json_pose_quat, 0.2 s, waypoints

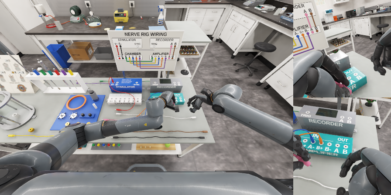R 450 -259 139, -24 47 -85, 90 -21 -37, 9, tips 18 28 108, 26 64 109, 6 43 75, -13 40 67. L 484 -162 149, 11 -48 -87, -95 20 -23, 1, tips 16 -37 123, 24 -55 125, 6 -54 124, -14 -43 56. Base. Head 0 52. Camera 126 0 662, 62 0 -79, 0 -100 0
{"right": {"position": [0.450, -0.259, 0.139], "rotation": [0.273, -0.776, -0.567, -0.045], "gripper": 0.009, "thumb": [0.018, 0.028, 0.108], "index": [0.026, 0.064, 0.109], "middle": [0.006, 0.043, 0.075], "ring": [-0.013, 0.040, 0.067]}, "left": {"position": [0.484, -0.162, 0.149], "rotation": [0.107, 0.591, -0.766, 0.230], "gripper": 0.001, "thumb": [0.016, -0.037, 0.123], "index": [0.024, -0.055, 0.125], "middle": [0.006, -0.054, 0.124], "ring": [-0.014, -0.043, 0.056]}, "base": [0.000, 0.000, 0.000], "head": [0.000, 0.907]}

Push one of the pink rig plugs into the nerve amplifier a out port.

{"right": {"position": [0.448, -0.292, 0.131], "rotation": [0.200, -0.799, -0.567, -0.032], "thumb": [0.017, 0.027, 0.108], "index": [0.026, 0.065, 0.109], "ring": [-0.013, 0.041, 0.066]}, "left": {"position": [0.516, -0.179, 0.150], "rotation": [0.060, 0.566, -0.802, 0.182], "gripper": 0.000, "thumb": [0.019, -0.059, 0.114], "index": [0.023, -0.042, 0.120], "middle": [0.006, -0.045, 0.120], "ring": [-0.013, -0.043, 0.056]}}
